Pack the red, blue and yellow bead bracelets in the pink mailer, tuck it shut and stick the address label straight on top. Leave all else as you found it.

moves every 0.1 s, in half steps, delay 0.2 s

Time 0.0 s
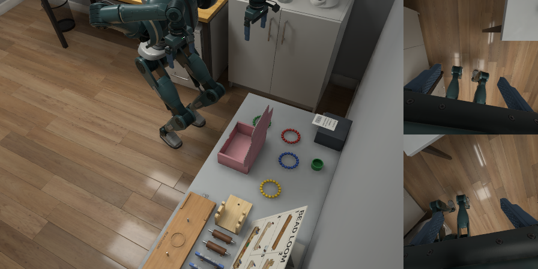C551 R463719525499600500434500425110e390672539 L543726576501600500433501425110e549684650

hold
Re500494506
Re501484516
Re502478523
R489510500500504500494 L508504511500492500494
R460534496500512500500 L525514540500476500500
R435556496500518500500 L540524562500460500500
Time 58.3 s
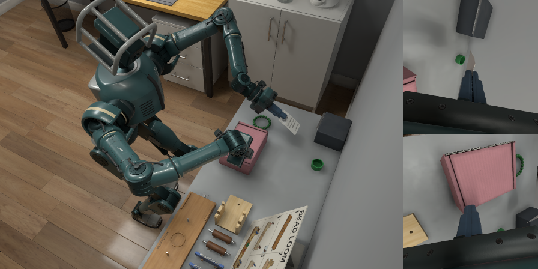C551 R521757430520590537543457580000e441708379 L559746464576549457542413475000e509696559

L400510477500498500500e498486455
L400512477e494480445
L400512474e490476435
L407512475e489482433
L441508485
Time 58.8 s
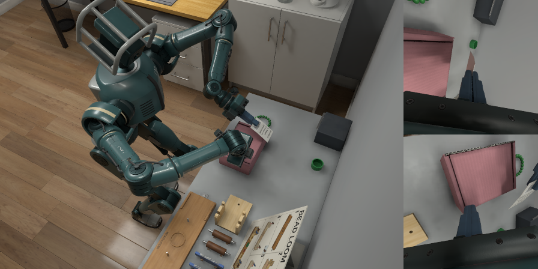C551 R521757430520590537543457580000e441708379 L532748458576549458543413476000e508693548

hold
hold
hold
L501520499
L501538499
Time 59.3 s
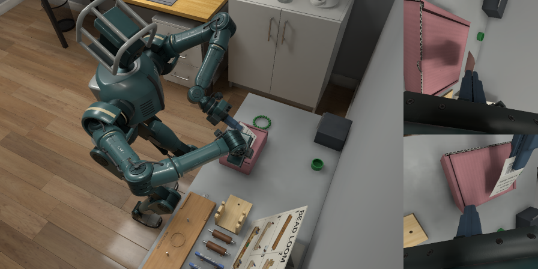C551 R521757430520590537543457580000e441708379 L519750455576549458543413476000e507690539

L500540500
R501502504 L499532501
R511506529 L494530503
R520512556 L493528504
R525514570 L494528506
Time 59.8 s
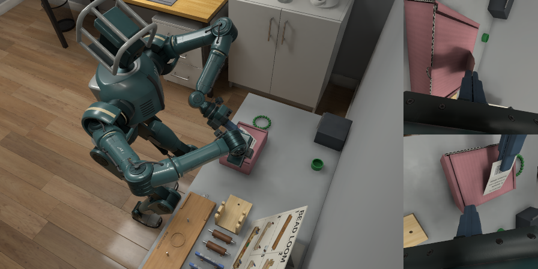C551 R521757430520590537543457580000e441708379 L520756455576550458543413476000e508695537

R527514568 L496526504
R524516560 L496516501
R519518549
R511522531 L500500500
R505528514
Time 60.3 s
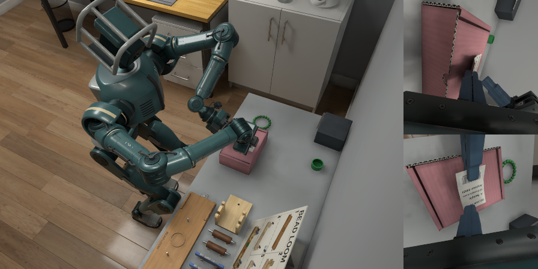C551 R528761446520591537543458580000e451708387 L518764456576550458543413476000e510699535

R503530503
R500528500
R500516500
hold
R500512500500500503500
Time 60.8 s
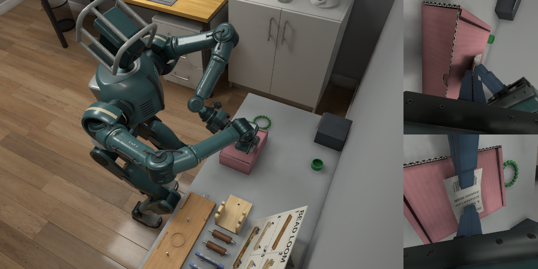C551 R529767450521590537543457580000e454711390 L518764456576550458543413476000e510699535

hold
hold
L500500500500500500512
hold
hold
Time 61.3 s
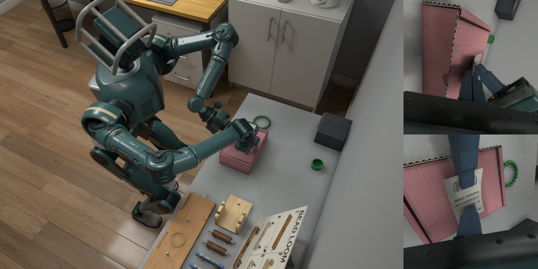C551 R529767450520590538543457580000e454711390 L518764456576549458543413476000e510699535

hold
L499500501
L489494505
L480486511e493482498
L474482514e492478500
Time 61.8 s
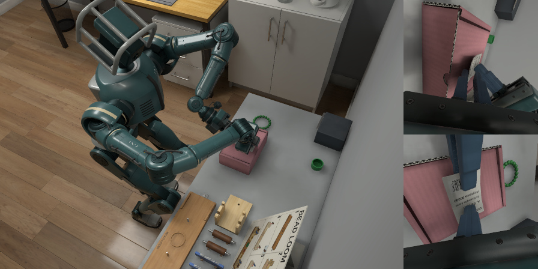C551 R529767450520590538543457580000e454711390 L518764456576549458543413476012e510699535

L474482516501500501500e493482504
L481484521504500504500
R499508501 L491482528505500509500
R496492501 L509484541508498517500
R489478505 L521484554512498524500
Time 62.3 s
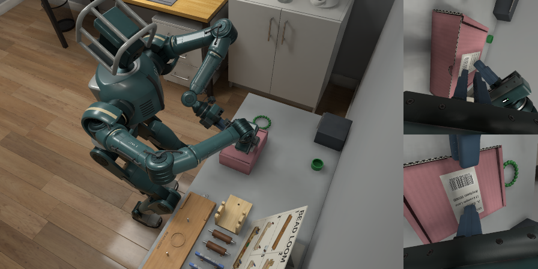C551 R529767450520590538543457580000e454711390 L512759460576551459544414475012e508695536

R473482515 L527484560515500527500
R461496520 L527484560515502527500
R471516516 L526482559515500527500
R489526505e497500497 L526482559515500527500e477490577
R497520500 L527484560515500527500e476496570
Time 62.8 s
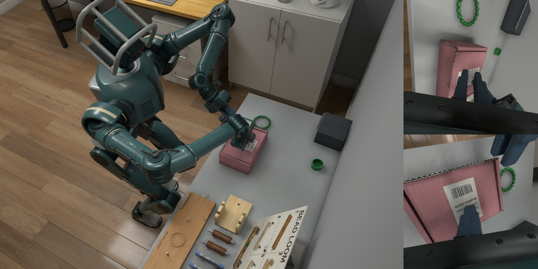C551 R524765453520591537543458580000e452709388 L517755474563569466561428466012e506691559

R499506501 L526484561514500529500e479504565
R496490501 L524482560514500529500e482508553
R489478505 L523482556514500526500e485508542
R476480515 L513490534510500516500e491504522
R464498520 L504496513
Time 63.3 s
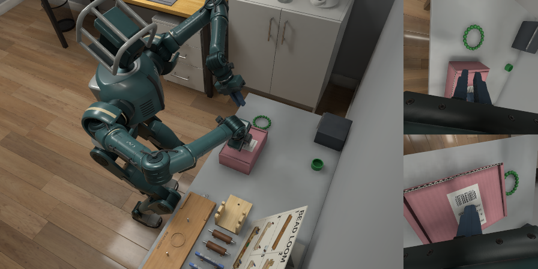C551 R522767454520591537543458580000e452708388 L524750490543587476576451458012e501690577

R471518514
R489524505
R497520503
R500504500
R500474500
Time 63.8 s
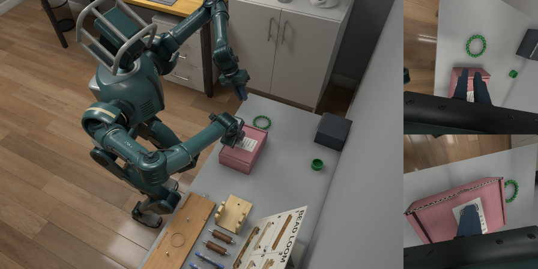C551 R516768457520591537543458580000e450707386 L525748494537591480579458456012e500691580

R500446500
R500452500
hold
R500498500
hold
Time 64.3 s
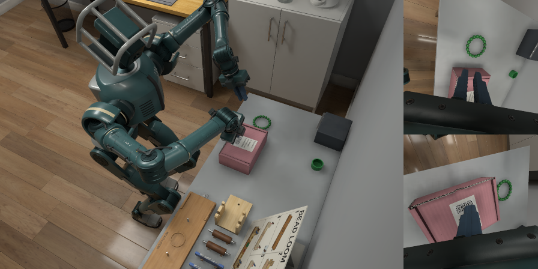C551 R516760457520591537543458580000e449704386 L525748494537591480579458456012e500691580

R494496497500500500540 L500500500500500500540
R474482473500500500540 L500500500500500500540
R452468447500500500540 L500500500500500500540
R438460435500500500540 L499500499500500500540
R438460435500500500540 L500500500500500500539
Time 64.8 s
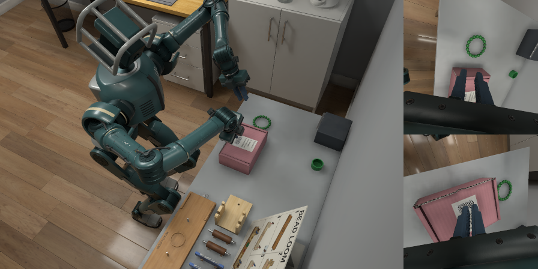C551 R514759455520591537543458580010e446703384 L525749494537591480580458456022e500691580

R438460435500500500540
R438460435499500501533e419492461
R436460434
R441464438
R463478461
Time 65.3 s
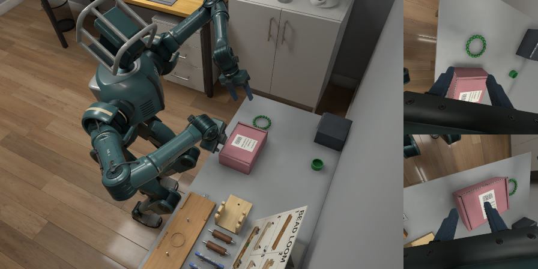C551 R498748438521590537543457579055e426702372 L525748494537591480579458456067e500691580

hold
hold
hold
hold
hold
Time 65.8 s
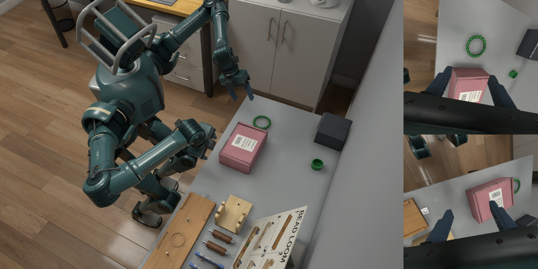C551 R490742429520591537544458580070e415703368 L525748494537591480580458456070e500691580

R500500500
hold
hold
hold
hold
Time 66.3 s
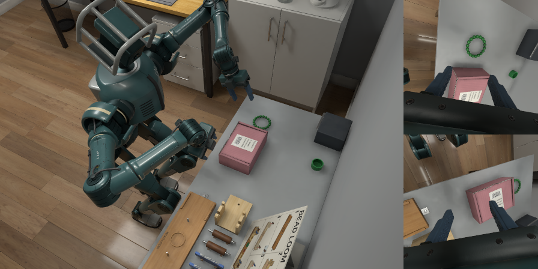C551 R489742429520591537544458580070e416703368 L525748494537591480579458456070e500691580

hold
hold
hold
hold
hold
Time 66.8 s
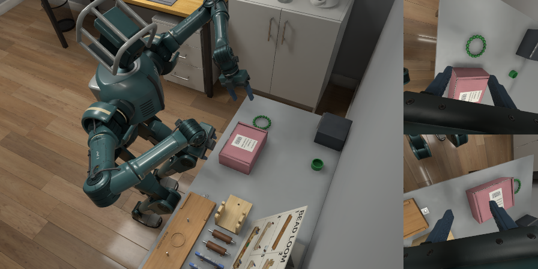C551 R489742429520591537544458580070e416703368 L525748494537591480579458456070e500691580

done
